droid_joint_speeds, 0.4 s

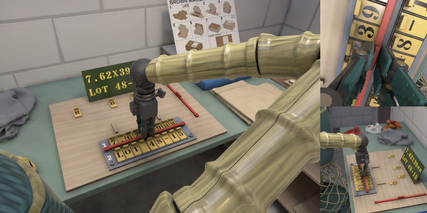R joints 130 41 52 127 -71 -67 -57, 576 -135 59, 1 -1 -100, -78 -62 0, 12. Torso joints 497. Base. Camera -9 -295 632, 78 15 -61, 21 -98 2

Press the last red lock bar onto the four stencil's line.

[0.03, -0.03, -0.02, -0.27, 0.14, -0.06, 0.29, 0.89, -0.001, 0.000, 0.000, 0.000]
